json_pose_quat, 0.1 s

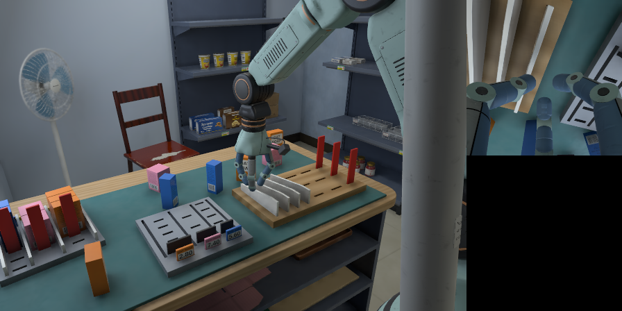R 429 49 957, 0 1 -100, 24 97 1, 22, tips 0 -19 146, 17 10 147, -16 9 146. Base. Camera -195 536 1378, 76 -52 -40, -57 -82 -3
{"arm": {"position": [0.429, 0.049, 0.957], "rotation": [0.001, -0.120, -0.993, -0.004], "gripper": 0.022, "thumb": [0.000, -0.019, 0.146], "index": [0.017, 0.010, 0.147], "middle": [-0.016, 0.009, 0.146]}, "base": [0.000, 0.000, 0.000]}

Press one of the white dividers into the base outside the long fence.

{"arm": {"position": [0.434, 0.036, 0.947], "rotation": [-0.002, -0.044, -0.999, -0.002], "thumb": [0.000, -0.019, 0.147], "middle": [-0.016, 0.010, 0.146]}}
